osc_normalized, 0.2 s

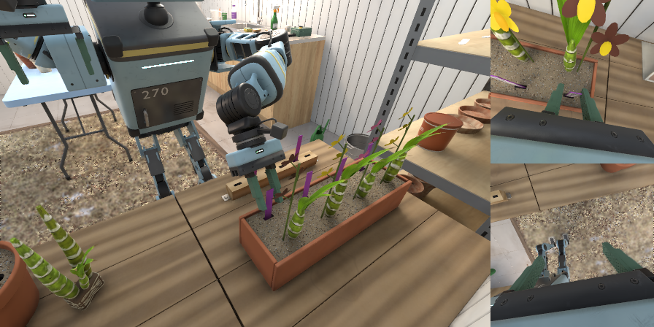R 325 -285 354, 0 0 -100, 0 -100 0, 110. L 720 4 143, 60 -1 -80, -2 -100 0, 32. Base. Camera 980 -227 501, -67 43 -60, 54 84 0

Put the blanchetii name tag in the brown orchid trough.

[0.000, 0.000, 0.000, 0.000, 0.000, 0.000, -1.00, -0.195, 0.004, 0.088, 0.000, 0.000, 0.000, -0.26, 0.000, 0.000, 0.000]
